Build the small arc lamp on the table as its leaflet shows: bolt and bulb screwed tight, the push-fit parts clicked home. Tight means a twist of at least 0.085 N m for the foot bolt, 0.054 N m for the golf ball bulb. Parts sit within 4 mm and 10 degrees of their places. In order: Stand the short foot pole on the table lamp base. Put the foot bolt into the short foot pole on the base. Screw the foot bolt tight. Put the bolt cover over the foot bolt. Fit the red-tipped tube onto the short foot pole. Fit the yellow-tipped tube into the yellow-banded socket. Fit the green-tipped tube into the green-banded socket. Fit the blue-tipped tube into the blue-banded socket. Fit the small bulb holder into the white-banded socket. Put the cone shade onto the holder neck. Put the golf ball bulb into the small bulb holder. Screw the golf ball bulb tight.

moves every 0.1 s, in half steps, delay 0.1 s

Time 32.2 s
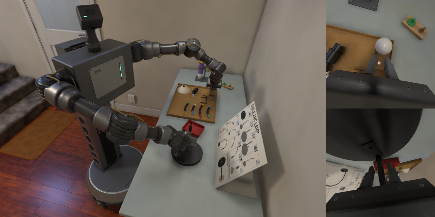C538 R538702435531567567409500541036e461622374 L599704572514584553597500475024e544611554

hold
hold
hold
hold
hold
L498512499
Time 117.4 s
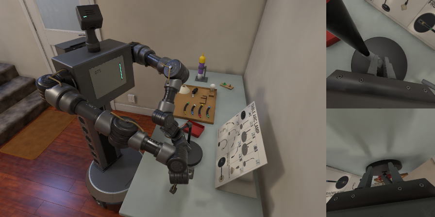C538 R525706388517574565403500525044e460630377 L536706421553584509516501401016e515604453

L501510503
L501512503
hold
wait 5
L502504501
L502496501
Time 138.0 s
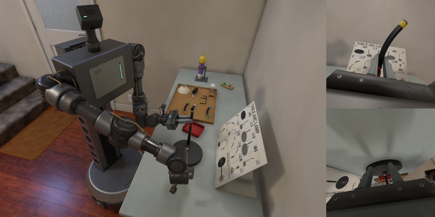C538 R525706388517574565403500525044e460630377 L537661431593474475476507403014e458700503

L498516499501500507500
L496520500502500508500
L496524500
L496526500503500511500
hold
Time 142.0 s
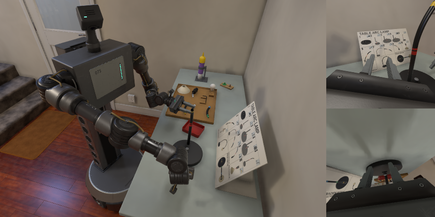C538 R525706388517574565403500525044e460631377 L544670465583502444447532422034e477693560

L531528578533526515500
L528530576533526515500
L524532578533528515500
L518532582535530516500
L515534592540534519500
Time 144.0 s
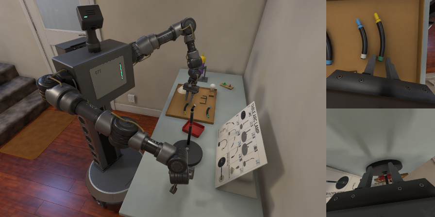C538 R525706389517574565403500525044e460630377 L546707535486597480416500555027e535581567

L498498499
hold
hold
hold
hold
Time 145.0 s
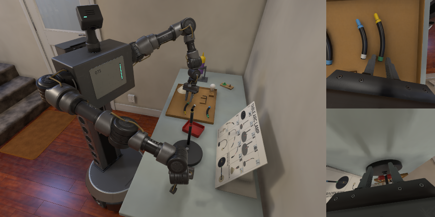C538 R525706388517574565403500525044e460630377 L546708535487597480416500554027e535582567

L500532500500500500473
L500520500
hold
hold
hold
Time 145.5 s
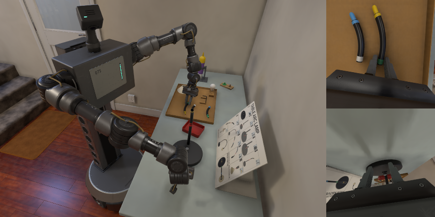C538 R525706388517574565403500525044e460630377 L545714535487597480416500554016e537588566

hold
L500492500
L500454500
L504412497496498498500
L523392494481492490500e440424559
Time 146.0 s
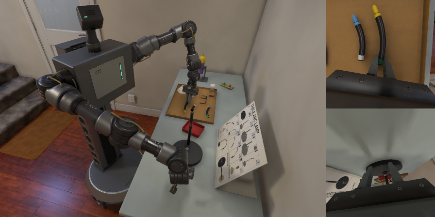C538 R525706388517574565403500525044e460630377 L545712536487597480416500554015e536585567

L544396494463484480500e421450589
L562422494448476475500
L572442493441474471500
L577456487437472469500
L580458477437474469500
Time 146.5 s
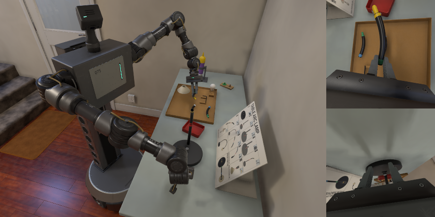C538 R525706389517574565403500525044e460630377 L558688534510583446412533534015e518577588

L580464452434474472500
L579470429432478475500
L571480400438484481500
L565488378449492484500
L552490364468502488500
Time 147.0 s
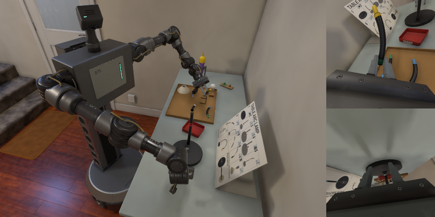C538 R525706389517574565403500525044e460630377 L577681517535540415418557493015e513604600

L538490355482508486500
L528484357494512486500
L521486362500514487500
Re496498491 L514488405503510490500
Re490496481 L505494457
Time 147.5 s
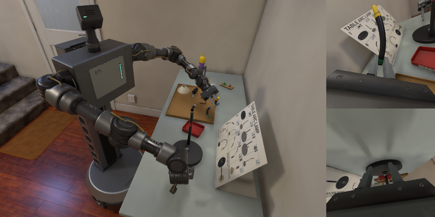C538 R525706388517574565403500525044e460630377 L585678483531526409424565493015e518636589

R498498499500500500490e488492471
R507488479503508504500e496494491 L498492470503506495500
R523476444506520510500e505500512 L504484416509514487500
R539450421510530515500 L509476371516520479500
R547422423512538515500e500478491 L508468357521522473500
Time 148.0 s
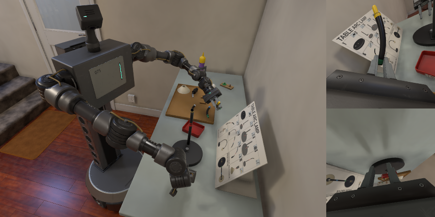C538 R528703382519574565406495533034e459629374 L586676470527528408429570501015e523641582

R548398448513544514500e492444464 L499460361524524467500
R546378477515548510500e486420454 L492452366528526460500
R541378508514546507500e482418452 L488450378532526456500
R537382529513540505500e464432440 L486448386534528453500
R528388545511534501500e452464429 L483450396536528449500
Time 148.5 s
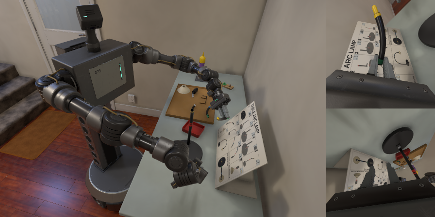C538 R538679374535569564423482562034e458616367 L585667440519540410454584528015e538641554

R525384556511532497500e442490426 L477448402538528445500
R522390566510528494500e455508444 L472448415537526443500
R527404578510526494500e475510471 L469448427536524440500
R531442578509518496500 L468454440536522440500
R536484564505510498500 L469452447535522439500
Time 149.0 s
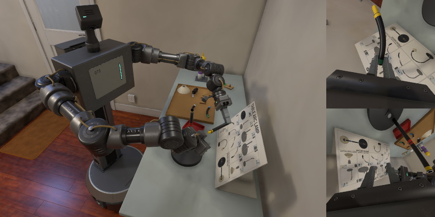C538 R545653388552563558442477578034e447613354 L579655417523557421505580560015e547626530

R529514543 L467456451533522438500
R517516518 L465456454534522436500
R504506505501500498500 L462454460534522436500
L462452462533520438500
L465458468529518445500
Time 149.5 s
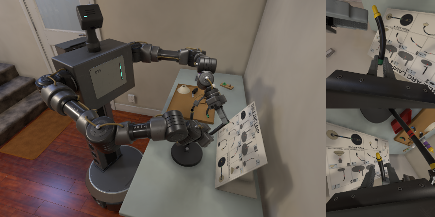C538 R551653397555561557445475580034e450614358 L570642404544561434557539573015e548611513

L473468474523516456500
L483478484516510470500
L491490491506504485500
hold
L498500499500500500500
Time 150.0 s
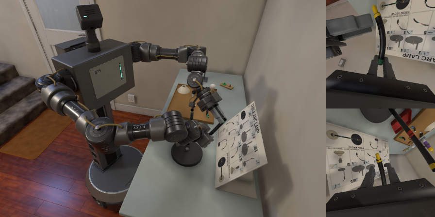C538 R551652397555561557445475580034e450615357 L565636399555556437570510570015e546603502

hold
hold
hold
hold
R512510511498500499500
R525522522496500498500
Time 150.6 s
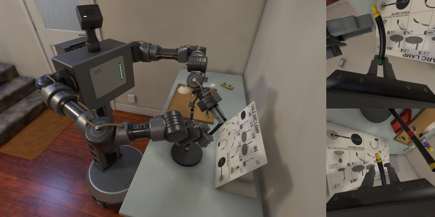C538 R551652397555561557445475580034e450615357 L565636399555556438570510570015e546603502

R527528526
R522522523497500501466
R511512513
R504504505500500500500
hold
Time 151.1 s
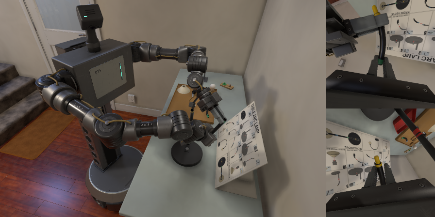C538 R556658402555562556445477580016e455616364 L565636399555556438570510570015e546603502

hold
hold
L499500502500502500518
hold
L500500500500500500500
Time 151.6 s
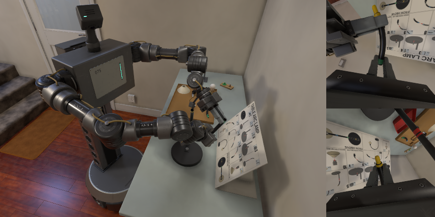C538 R556658402556562556445477580014e455616364 L565636399555556437571510570015e546603502

hold
hold
hold
L495496504
L483482520
L467466537e501466519
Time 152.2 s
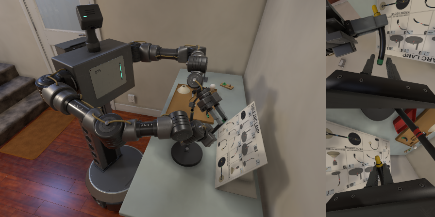C538 R556658402555562556445477580014e455616364 L565636399555556437570510570033e546603502

L461460543e499450522
R496492503502500496500 L463466544498502499500e502462530
R489464508516496486500 L467482553489516492500e513508582
R479436514533492472500 L468500565479534484500
R470416518544490460500 L461516574470546480500
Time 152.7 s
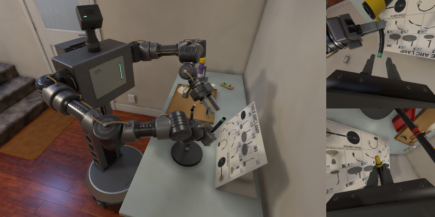C538 R555655402557558558443476579014e453617362 L557629409553552434573511567033e547596510

R464408522549488454500 L452518574465552477500
R457410520553488451500 L448516572462554473500
R455416517555488452500 L449514570460554470500
R456424515555488452500 L455516567459554471500
R455432512553488451500 L458526562459554471500
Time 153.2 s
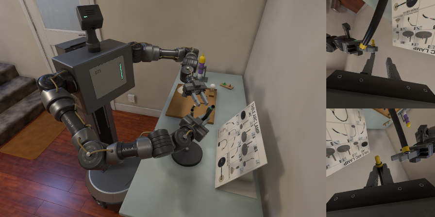C538 R548636407563513576429472564014e439639353 L546633425529526408594509532033e542626554

R453440511554488449500 L461542540460550472500
R453448511554488449500 L459552510466544475500
R455468512552488453500 L471536473479528484500
R459488517548490457500 L484514453
R475516525532494474500 L495498463
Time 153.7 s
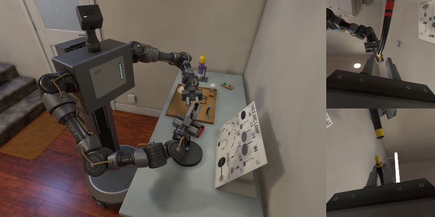C538 R535620411546450573411482543014e435661365 L535642433489493401599490490033e534639565

R492534532 L497498485
R501528523504498497500
R503512511
hold
hold
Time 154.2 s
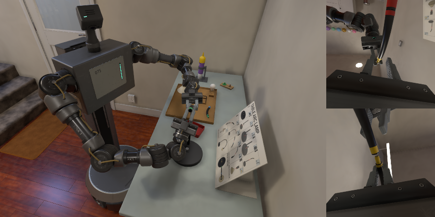C538 R533625416536435566408487538014e437668374 L535642429488492401599489489033e535641560

hold
hold
hold
hold
R499502502497498496500 L497498480499500502500
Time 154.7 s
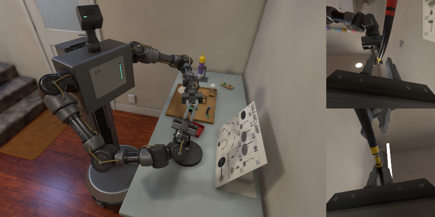C538 R533625416537435566408487538014e437668374 L535642429489492401599489489033e535641560

R497504505 L495494463499498502500
R498504504497496496500 L494494456e513506459
L496496464
L497498480
hold
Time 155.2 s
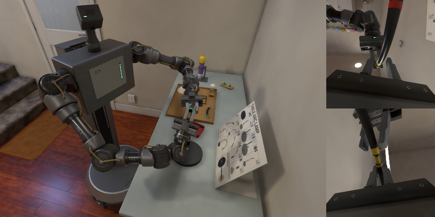C538 R533626416534435568407490536014e438666374 L534641421489491401599490490033e537643554

hold
L500500500500500500467
L498500499
hold
hold
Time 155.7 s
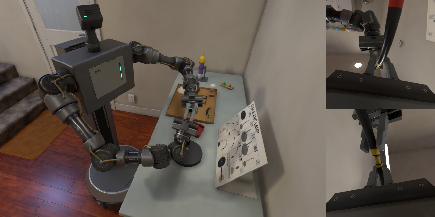C538 R533626416534435568407490536014e438666374 L534641420489491401599490490024e538643553

hold
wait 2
R499502502
R501506507
R501508507
R501508507
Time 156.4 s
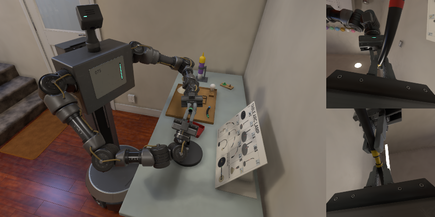C538 R533627417534435568407490536014e438666374 L534641420489491401599490490015e538643553

hold
hold
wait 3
R501508507
R502516513 L500498500
R502518513 L500496496
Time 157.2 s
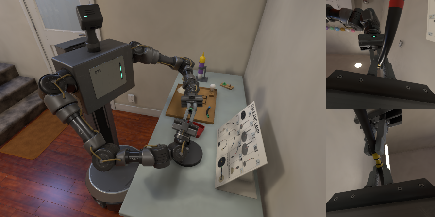C538 R533627418534435568407490536014e438666375 L534641420489491401599490490015e538643553

R502514510497500501500 L498492492497500501500
R500512509 L496488486
R501516512495500502500 L496484482496500500500
R502518513 L495480479493502501500
R501518514494498503500 L494478477
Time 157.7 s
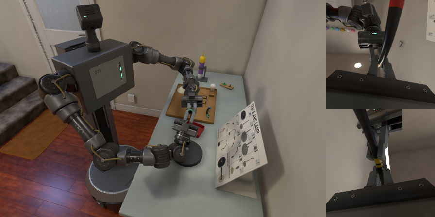C538 R534630419534435568407491537014e439667375 L534641420490492401599490490015e538643552

R501520514
hold
hold
R501518514495500504500
hold
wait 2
